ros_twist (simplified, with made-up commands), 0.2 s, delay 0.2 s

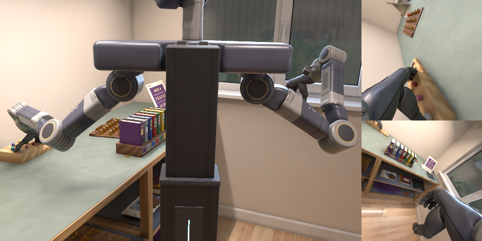R 322 -413 292, 14 0 -99, 78 62 11, 50, tips 15 14 124, 21 79 125, 4 79 125, -13 80 122, -27 82 109. L 403 707 42, 7 42 -91, -94 34 9, 96, tips 3 18 118, 20 -113 117, 3 -112 120, -13 -112 118, -28 -112 97. Base. Camera -994 17 590, 96 1 -28, 2 -100 2

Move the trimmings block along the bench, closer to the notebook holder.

right_twist: {linear: {x: 0.000, y: 0.000, z: 0.000}, angular: {x: 0.00, y: 0.00, z: 0.00}}
right_gripper: {position: 0.050}
right_thumb: {thumb_x: 0.000, thumb_y: 0.000, thumb_z: 0.000}
right_index: {index_x: 0.000, index_y: 0.000, index_z: 0.000}
right_middle: {middle_x: 0.000, middle_y: 0.000, middle_z: 0.000}
right_ring: {ring_x: 0.000, ring_y: 0.000, ring_z: 0.000}
right_little: {little_x: 0.000, little_y: 0.000, little_z: 0.000}
left_twist: {linear: {x: 0.025, y: -0.148, z: -0.001}, angular: {x: 0.00, y: 0.00, z: 0.02}}
left_gripper: {position: 0.096}
left_thumb: {thumb_x: 0.004, thumb_y: 0.006, thumb_z: -0.002}
left_index: {index_x: 0.000, index_y: 0.000, index_z: 0.000}
left_middle: {middle_x: 0.000, middle_y: 0.002, middle_z: 0.006}
left_ring: {ring_x: 0.000, ring_y: 0.000, ring_z: 0.000}
left_little: {little_x: 0.000, little_y: 0.011, little_z: 0.004}
cmd_vel: {linear: {x: 0.000, y: 0.000}, angular: {z: 0.00}}
